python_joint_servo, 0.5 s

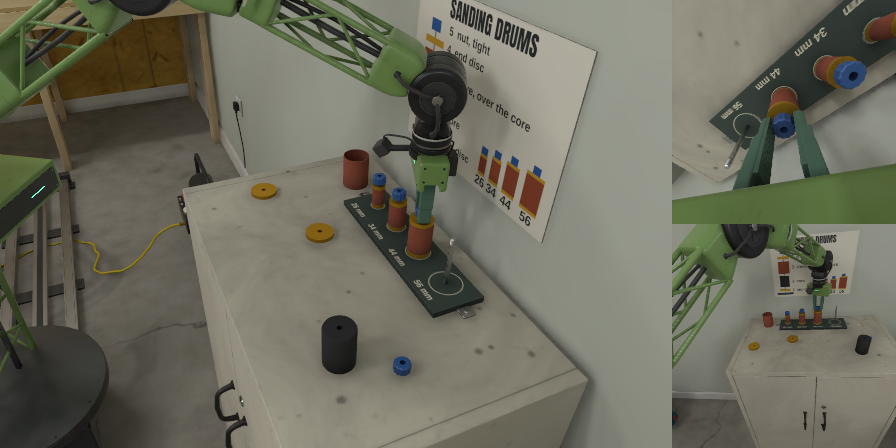R joints 0 52 64 0 64 -9, 1067 5 90, 0 0 -100, -16 99 0, 25. Torso joints 618. Base. Camera 1049 -810 656, -13 80 -59, 98 17 1
arm.servo_j([-0.005, 0.905, 1.110, -0.002, 1.124, -0.157])
arm.gripper.move(0.025)
torso.move(0.618)
base.move(0.000, 0.000, 0.000)

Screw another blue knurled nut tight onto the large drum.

arm.servo_j([-0.005, 0.905, 1.107, -0.003, 1.129, 0.654])
arm.gripper.move(0.016)
